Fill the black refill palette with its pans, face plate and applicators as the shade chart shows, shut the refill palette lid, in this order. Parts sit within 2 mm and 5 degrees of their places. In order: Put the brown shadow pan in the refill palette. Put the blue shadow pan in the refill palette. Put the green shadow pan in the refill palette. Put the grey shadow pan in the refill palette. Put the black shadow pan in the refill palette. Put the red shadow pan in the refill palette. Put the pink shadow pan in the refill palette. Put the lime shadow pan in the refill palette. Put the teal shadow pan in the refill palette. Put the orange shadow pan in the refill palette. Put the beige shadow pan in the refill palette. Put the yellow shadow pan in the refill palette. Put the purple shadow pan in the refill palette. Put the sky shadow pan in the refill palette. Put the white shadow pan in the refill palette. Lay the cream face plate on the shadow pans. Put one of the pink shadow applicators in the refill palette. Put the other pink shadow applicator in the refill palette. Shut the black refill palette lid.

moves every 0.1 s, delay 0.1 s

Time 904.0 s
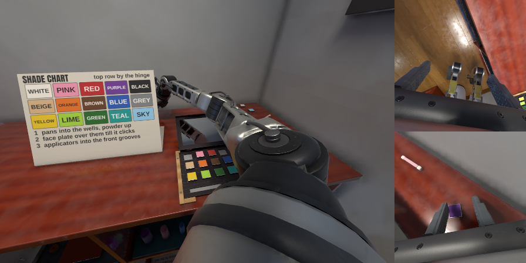C535 R435580420443575533550500587042e518548352 L393528248500600500550500587110e413485179 E440534

R496512492
R499508498
R500504500
hold
hold
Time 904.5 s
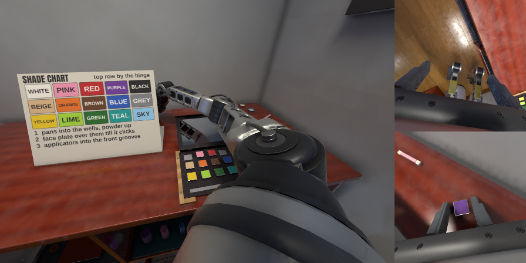C535 R433585417444575535553500585042e520550352 L393528248500600500550500587110e413485179 E440534

R500500500500500500460
R500500500500500500460
R500500500500500500469
hold
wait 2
R500493500
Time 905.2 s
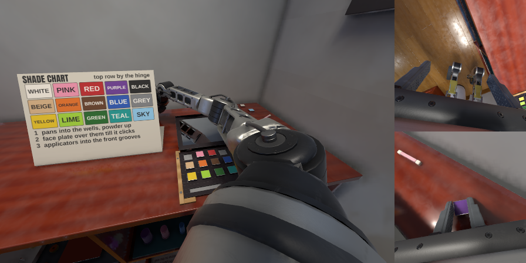C535 R433586417444575535553500585027e520550352 L393528248500600500550500587110e413485179 E440534

R500485500500499500500
R502473499500493500500
R504463496500486500500
R511463490500481500500
R519469484500480500500
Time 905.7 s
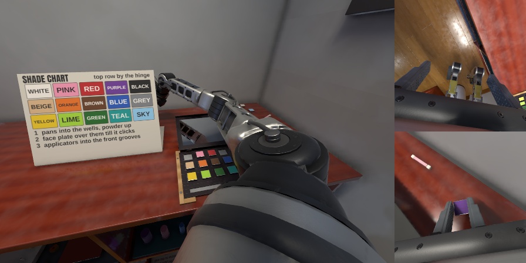C535 R434575416441575529544500590027e520546353 L393528248500600500550500587110e413485179 E440534

R527478478499478500500
R533487472499476500500
R538495467500474500500
R542499464500473500500
R544500463499472499500
